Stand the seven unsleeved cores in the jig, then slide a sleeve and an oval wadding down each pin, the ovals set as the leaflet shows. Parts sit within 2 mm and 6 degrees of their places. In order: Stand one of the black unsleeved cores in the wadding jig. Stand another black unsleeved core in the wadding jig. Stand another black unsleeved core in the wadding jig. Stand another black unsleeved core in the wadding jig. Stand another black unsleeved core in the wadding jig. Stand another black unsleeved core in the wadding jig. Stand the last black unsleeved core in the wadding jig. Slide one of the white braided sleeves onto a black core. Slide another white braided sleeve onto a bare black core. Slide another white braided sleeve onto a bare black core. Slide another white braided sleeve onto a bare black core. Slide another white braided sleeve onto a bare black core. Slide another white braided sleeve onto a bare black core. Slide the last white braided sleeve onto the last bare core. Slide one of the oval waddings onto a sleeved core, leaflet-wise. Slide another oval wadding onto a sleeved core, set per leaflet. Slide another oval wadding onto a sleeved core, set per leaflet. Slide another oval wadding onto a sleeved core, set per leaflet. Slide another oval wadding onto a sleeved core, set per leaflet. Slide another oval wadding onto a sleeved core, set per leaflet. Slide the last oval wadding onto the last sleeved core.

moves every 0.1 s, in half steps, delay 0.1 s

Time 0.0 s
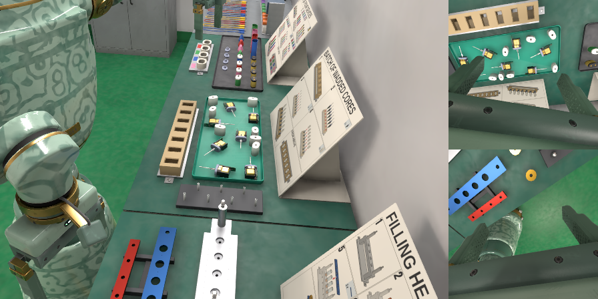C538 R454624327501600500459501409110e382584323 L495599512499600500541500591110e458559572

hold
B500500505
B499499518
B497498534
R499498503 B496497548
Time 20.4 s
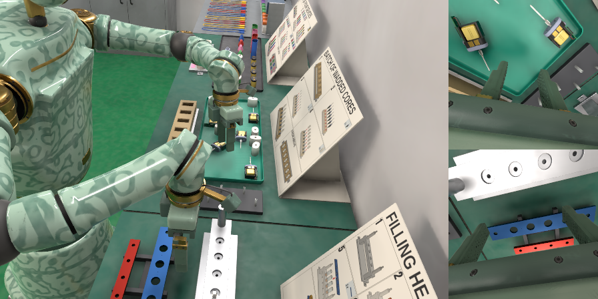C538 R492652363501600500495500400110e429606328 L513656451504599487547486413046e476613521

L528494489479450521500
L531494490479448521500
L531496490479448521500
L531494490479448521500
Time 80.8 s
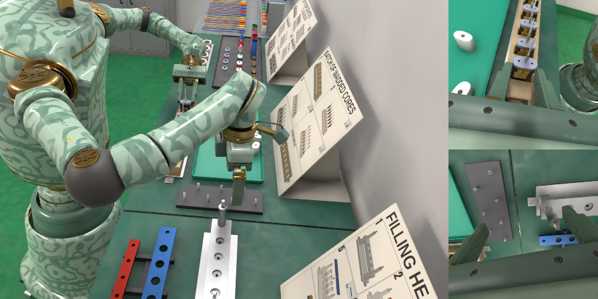C538 R515640395501600500509500400110e458601352 L479659511496554416400501505034e428621605

L500518500
hold
hold
hold
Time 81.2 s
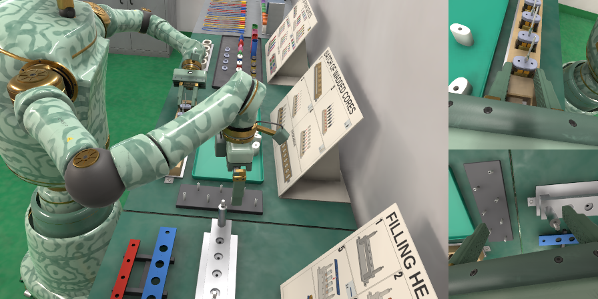C538 R515640395501600500509500400110e458601352 L479662511496554416400500505034e428623605

L500498500500500500512
L501498502
L499498503
L497496504
L499488510
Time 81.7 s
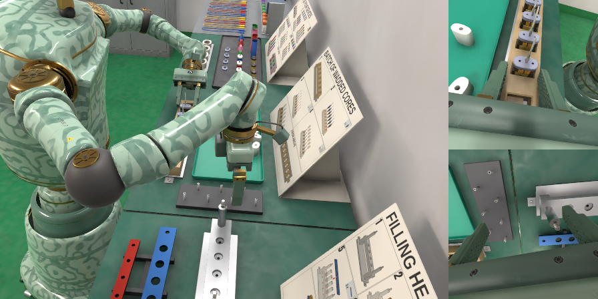C538 R515640395500600500509500400110e458601352 L479662511496554416400500505046e428623605

L502480517502500499500
L510476526511498499500
L518476529520496503500
L529486523532494505500
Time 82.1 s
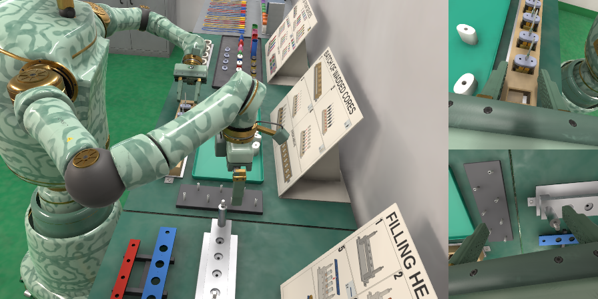C538 R515640395501600500509500400110e458601352 L480658515497557418400501505046e427620606

L541498516544492505500
L549502514553490505500
L550504516556488506500e576456465
L550502516555488504500e580452454
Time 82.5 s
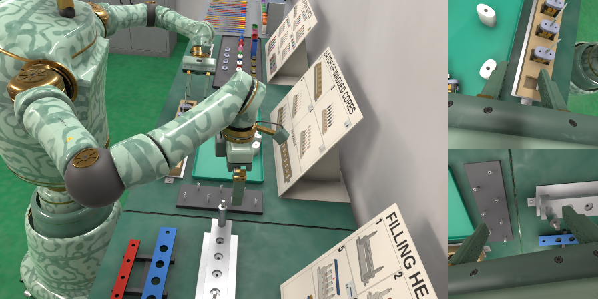C538 R515640395501600500509500400110e458601352 L488657519497579439400496499046e437615602

L549500519557490503500
L548500517557490505500
L548498517556488506500
L548496517556488506500
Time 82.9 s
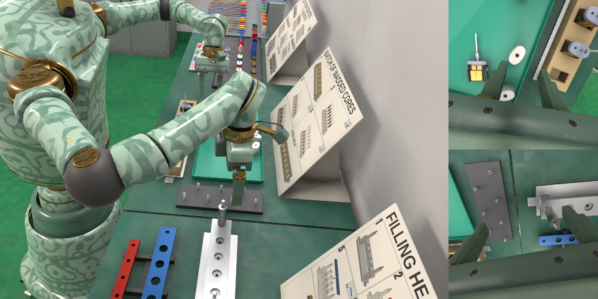C538 R515640395501600500509500400110e458601352 L499657523497597476401494488046e454604591

L546496518556490506500
L546498518556490506500
L545500516553490505500
L536510512545492503500
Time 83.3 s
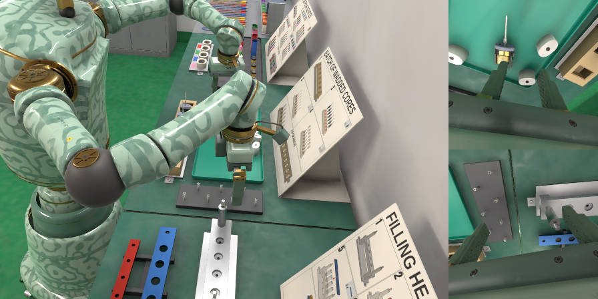C538 R515640395501600500509500400110e458601352 L510656527492598516403496477046e468593573

L525524509533494502500
L515530506520498503500
L505528502
L500516500
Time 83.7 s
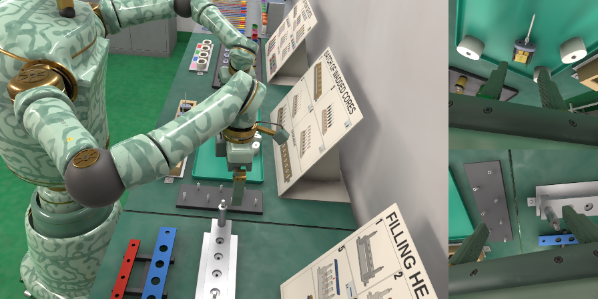C538 R515640395501600500509500400110e458601352 L516660529488591540404500472046e474591557

hold
L497500499
hold
hold
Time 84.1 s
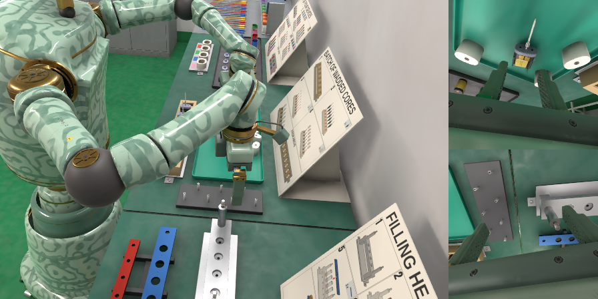C538 R515640395501600500509500400110e458601352 L516662529488591540404500472046e474592557

hold
L500508500
L503520501500502500500
L503532501
L500538500498502501500
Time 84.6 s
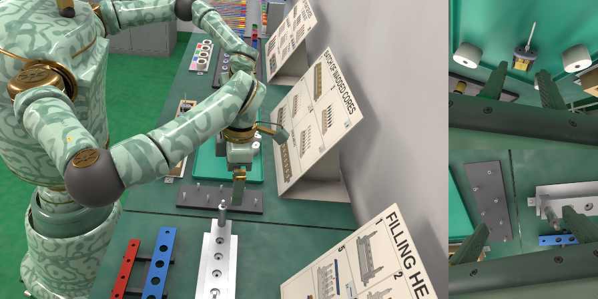C538 R515640395501600500509500400110e458601352 L516665530488591540404500473046e475594557

L499534498
L500524500
L498512501
L498502501501498497484
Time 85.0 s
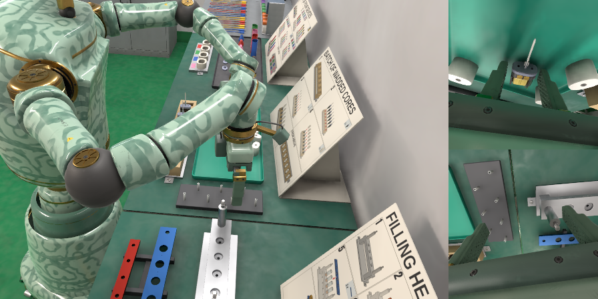C538 R515640395500600500509500400110e458601352 L517672530488591540404499473046e475598556

hold
L500498500500498500500
L499500498500498500500
L497500499500498500492
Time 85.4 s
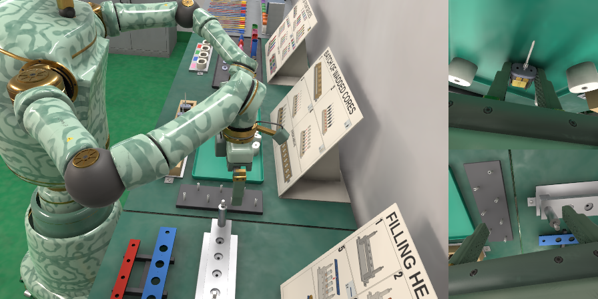C538 R515640395501600500509500400110e458601352 L517672530488591540404500472035e475599556

hold
hold
L500486500
L498468501499500498500
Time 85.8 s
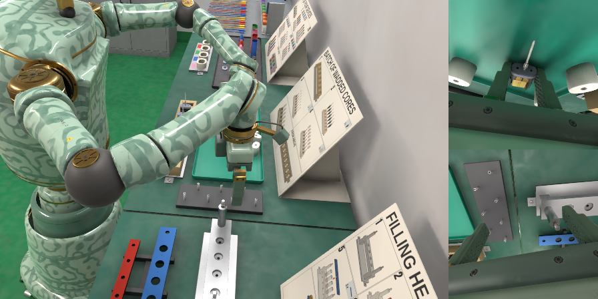C538 R515640395500600500509500400110e458601352 L516672530488591540404500471035e475599556

L490448499492502498500
L482436496481504499500
L472448495467506498500
L463468491454506496500
